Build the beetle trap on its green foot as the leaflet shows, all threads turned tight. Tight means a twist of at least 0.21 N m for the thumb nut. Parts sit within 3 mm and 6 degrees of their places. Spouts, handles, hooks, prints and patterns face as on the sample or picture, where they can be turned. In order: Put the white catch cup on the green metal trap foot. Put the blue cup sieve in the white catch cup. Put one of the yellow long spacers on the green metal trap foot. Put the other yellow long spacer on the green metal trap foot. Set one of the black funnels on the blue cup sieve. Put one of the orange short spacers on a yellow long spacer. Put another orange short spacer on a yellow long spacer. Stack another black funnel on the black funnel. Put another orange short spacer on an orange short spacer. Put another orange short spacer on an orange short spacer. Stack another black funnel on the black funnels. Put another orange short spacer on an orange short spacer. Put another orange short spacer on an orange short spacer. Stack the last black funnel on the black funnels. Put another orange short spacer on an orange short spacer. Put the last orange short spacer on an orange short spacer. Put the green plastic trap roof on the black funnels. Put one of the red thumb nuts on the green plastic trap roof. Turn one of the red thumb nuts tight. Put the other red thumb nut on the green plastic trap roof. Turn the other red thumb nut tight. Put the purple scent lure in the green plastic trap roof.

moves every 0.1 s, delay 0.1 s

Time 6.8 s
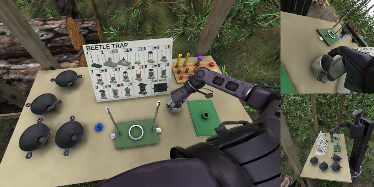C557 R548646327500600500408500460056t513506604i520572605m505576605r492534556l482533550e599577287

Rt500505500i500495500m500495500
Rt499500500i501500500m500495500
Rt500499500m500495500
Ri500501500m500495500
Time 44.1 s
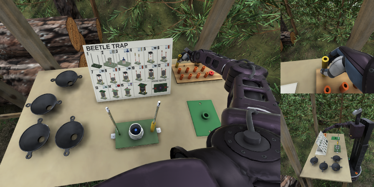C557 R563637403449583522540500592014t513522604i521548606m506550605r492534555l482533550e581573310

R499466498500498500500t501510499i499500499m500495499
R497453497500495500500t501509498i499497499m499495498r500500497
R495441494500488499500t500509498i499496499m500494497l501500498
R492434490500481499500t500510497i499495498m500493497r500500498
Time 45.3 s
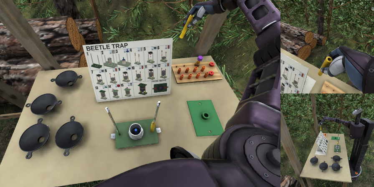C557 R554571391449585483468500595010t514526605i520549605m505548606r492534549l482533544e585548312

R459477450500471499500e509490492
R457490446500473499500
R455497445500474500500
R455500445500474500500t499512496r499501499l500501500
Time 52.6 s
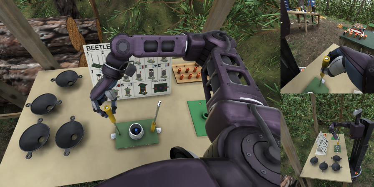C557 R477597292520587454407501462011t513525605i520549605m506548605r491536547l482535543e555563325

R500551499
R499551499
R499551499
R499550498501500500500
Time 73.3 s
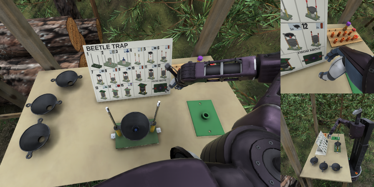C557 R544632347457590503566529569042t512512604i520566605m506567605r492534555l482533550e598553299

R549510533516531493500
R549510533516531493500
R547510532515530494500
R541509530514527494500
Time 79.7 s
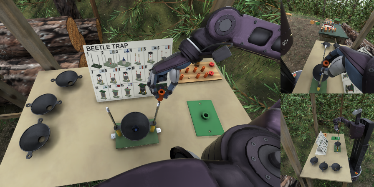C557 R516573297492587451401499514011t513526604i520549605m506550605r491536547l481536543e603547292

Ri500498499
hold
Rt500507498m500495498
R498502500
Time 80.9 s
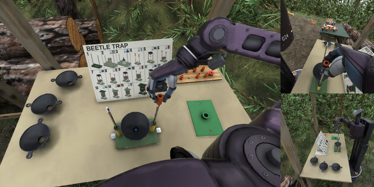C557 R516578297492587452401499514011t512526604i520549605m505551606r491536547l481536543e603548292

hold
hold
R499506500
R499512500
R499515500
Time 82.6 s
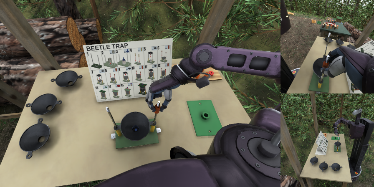C557 R516599297492587452401499514011t513525604i520549605m506550605r491536547l481536543e603552292

R499553499t501511497
R499548500t501512497i499496499m499494497
R499537499
R499525499i499496498m499493497
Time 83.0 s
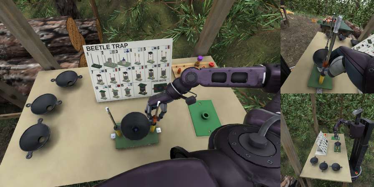C557 R516619297492587451401499514011t513526604i520548605m505550605r491536547l481536543e600558295

R499514499t501510498i499497499m500494498
Rt501508498m500495498
R499501500
Rt500509497
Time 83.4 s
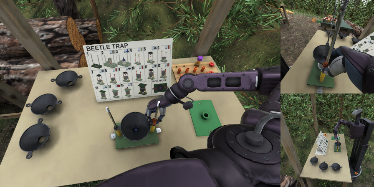C557 R516622297492587452401499514011t513526604i520549605m505550605r491536547l481536543e600560296

hold
Rt500506499i500498500m500496499
Rt500502500i500499500m500499500
Rt500499500i500501500m500501500
Rt500497500i500503500m500503500
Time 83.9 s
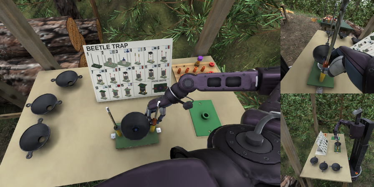C557 R516622297492587452401499514012t513525605i520549606m505550606r491536547l481536543e600560296

Rt500495500i500505500m500505500
Rt500485500i500517500m500517500r500498502l501498502
Rt500489500m500514500r500498505l500499502
Rr500500504l500499504
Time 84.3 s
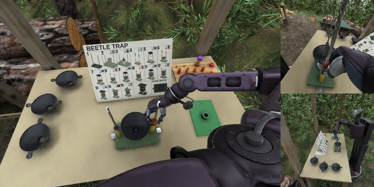C557 R516622297492587452401499514031t513516605i520559606m505561606r491535548l482534544e600560296

Rr500500503l500499502
Rl501498503
Rr500500502l501499503
Rr500500502l501500503
Rl500500502
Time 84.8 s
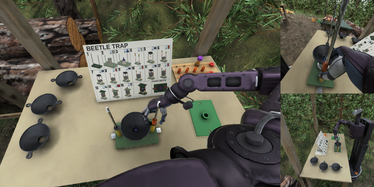C557 R516622297492587452401499514043t513511605i520567605m505567605r491535554l482533549e600560296

Rr500500502
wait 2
R499499500r500499501
R500493503
R501487507500501500500
R505484515500503500500
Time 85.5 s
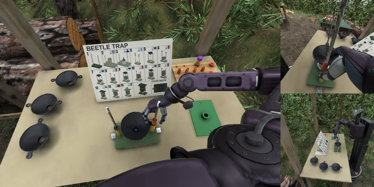C557 R516620298492587452401499514043t513511605i520567605m505567605r491534556l482533550e600559295

R511486524499507500500
R521496535499513500500
R530507544499520500500
R536515549499524500500
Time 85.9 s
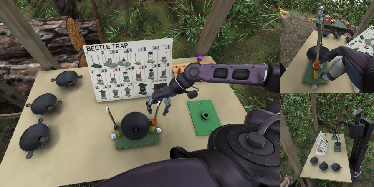C557 R522617309486587452404499527043t513511605i520567605m505567605r491534556l482533550e603555291

R539517551498526500500
R539517552498526500500
R539517552499526500500
R538518552499526501500
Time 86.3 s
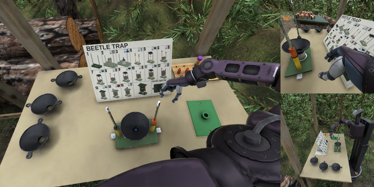C557 R537623329469585458419500558043t513511605i520567605m505567605r491534556l482533550e604555290

R538518551499526501500
R538517551499526501500e493509510
R537517551500526500500
R537516552500526500500
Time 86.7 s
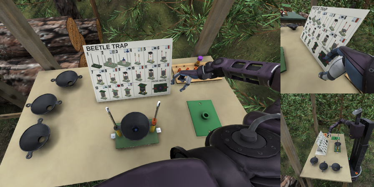C557 R552630350455584470444500583043t513511605i520567605m505567605r491534556l482533550e601559293

R537518550499526501500e485525513
R534516547499525501500e483530513
R530515541499522501500e481531511
R521511530500516500500e483525510
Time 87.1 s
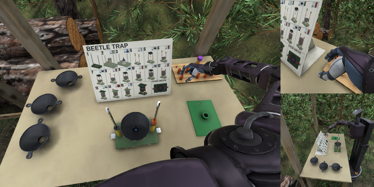C557 R567637371446583486475501597043t513511605i520567605m505567605r491534556l482533550e595569298

R513508519500511500500e487518507
R505504509
R501501502
hold
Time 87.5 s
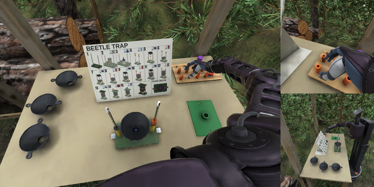C557 R572639378444583493488501599043t513511605i520567605m505567605r491534556l482533550e591573300

hold
hold
R495504499t500505500i500495500m500495500
R492509499
R487515498501500499500t500505500i500495500m500495500
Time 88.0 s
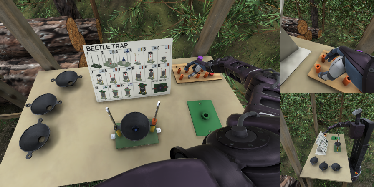C557 R571640378444583493488501599039t513513605i520565605m505565605r491534556l482533550e591574300

R485519498t500505500i500495500m500495500
R486518498i500495500m500495500
R490513499t499504500i500495500m500495500
R494506499t499504500i500494500m500495500
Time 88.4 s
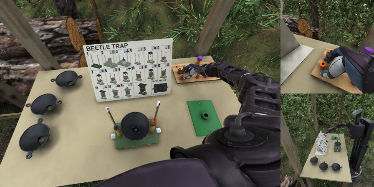C557 R567648377445583493488500599027t513519605i520558605m505558605r491534556l482533550e588579301

Rt500505500i500494500m500495500
Rt500505500i500494500m500495500
Rt500505500i500494500m500494500
Rt500505500i500494500m500494500
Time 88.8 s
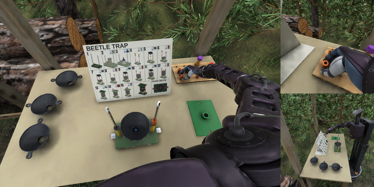C557 R566649377445583494488500599016t513524605i520552606m505552606r491534556l482533550e588579301

Rt500501500i500494500m500494500
Rt500504499i500498499m500498499
R499499499t501509497i499497498m500497497r500500499l501500499
R499492499t501515496i499496498m500496497r500500497l501500498
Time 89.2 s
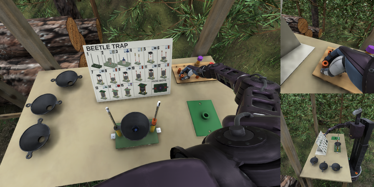C557 R566649377445583494488500599013t513524605i520548606m505550606r491534556l482533550e588579301

R499483499t501513496
R499467499500499500500t501509498i499496499l501500498
R498454498500497500500r500500498l501500498
R495442495500492500500r500500498
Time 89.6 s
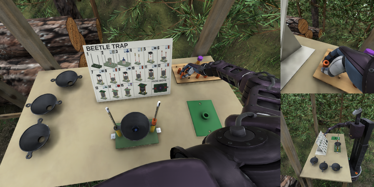C557 R565640377445583493487500599011t513526604i520549606m505551606r491533553l483533548e594571299

R491435493501486500500t501510497i499495498m500494497r500500498l500500498
R489432492501483500500t501512496r500500498l500500498
R489432491500482499500i499494498m499493497r500500498
R489431491500481499500i499495498r500500498l500501498
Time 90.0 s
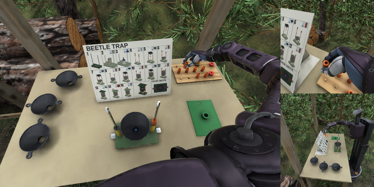C557 R562615375448584484470499595011t513526604i520548605m506550605r492533551l482533545e599559296

R489431491500481499500r500501498
R486433489500481500500
R481436484500480500500
R471446475500479500500e497487506
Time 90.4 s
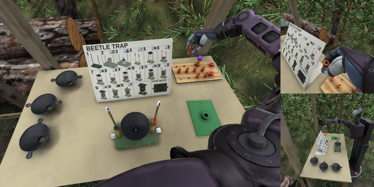C557 R558588370455584472446500584010t513526604i520548605m505550605r492534549l482534544e598554299

R462459465501478499500r500501499l500501499
R455477458501479499500
R450490454501481500500
R448498452500482501500
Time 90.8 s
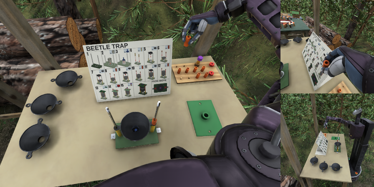C557 R543574356466586461424500565010t513526604i520548605m505550605r492535548l482534543e599551298

R448500451500482501500
R447501451500481500500
R447500452500481500500r500501499l500501500
R446500451500481500500
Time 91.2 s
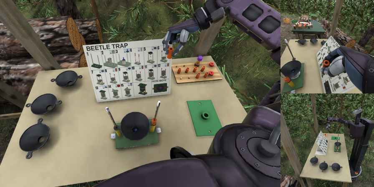C557 R524574337477586455410500544010t513526604i520548605m505550605r492535548l482535543e597552301

R447500451500482501500e482503520
R447500451500482501500e476504524
R447500450500482501500
R446500450500482501500
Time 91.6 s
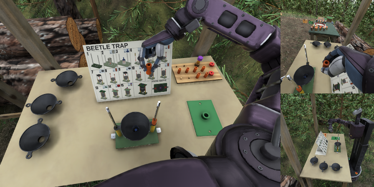C557 R504574318490587451402500521010t513526604i520548605m505550605r492536547l482535543e587554310

R448500451500483500500
R451500453500484500500
R456500458500485500500
R467500468500489501500e462499517
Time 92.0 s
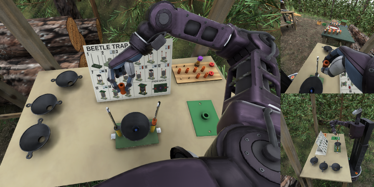C557 R485574299502587451400500497010t513526604i520548605m505550605r492536547l482535543e568557322

R479499479500493501500e475498510
R490499489
R497499496500499500500t500508498i499496499m500495498
R499500499
